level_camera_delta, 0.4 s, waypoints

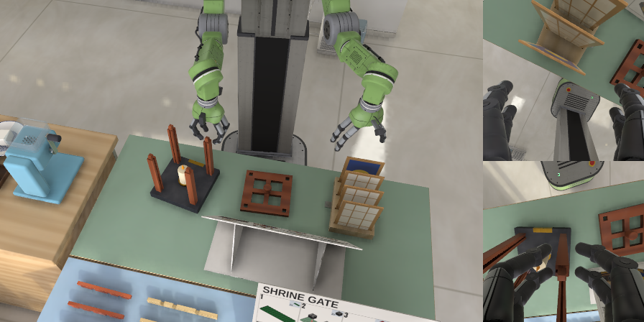R -96 1037 872, -1 100 0, 94 1 -35, 29, tips 18 -22 146, 18 23 146, -18 23 146, -18 -23 146. L 366 1020 839, 0 100 0, -97 0 -23, 126, tips 18 74 147, 18 -74 147, -18 -74 147, -18 74 147. Base. Camera 2031, 0 80 59, 100 0 0

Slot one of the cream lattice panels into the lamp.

R515444496501450499489t500505500i500495500m500493500r500506500 L503500500500500500500 B500500500
